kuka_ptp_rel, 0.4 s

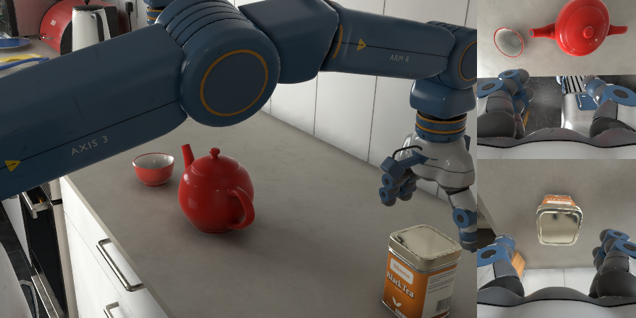R joints 2 65 -5 36 -15 73 -86, 673 -237 165, 8 1 -100, 9 100 2, 111, tips 0 -67 116, 15 66 117, -15 66 117. L joints -12 27 -13 94 -17 61 101, 494 206 248, 0 0 -100, 3 -100 0, 69, tips 0 47 116, 15 -45 117, -15 -45 117. Torso joints 296. Camera 107 -660 528, 48 78 -40, 85 -52 0

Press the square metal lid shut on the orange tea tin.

R: PTP_REL {A1 1.35, A2 -11.75, A3 -0.89, A4 16.15, A5 -1.03, A6 -1.83, A7 -1.30}
R: GRIP(111.4)
L: PTP_REL {A1 0.08, A2 0.09, A3 0.01, A4 -0.13, A5 0.04, A6 0.03, A7 -0.09}
L: GRIP(69.2)
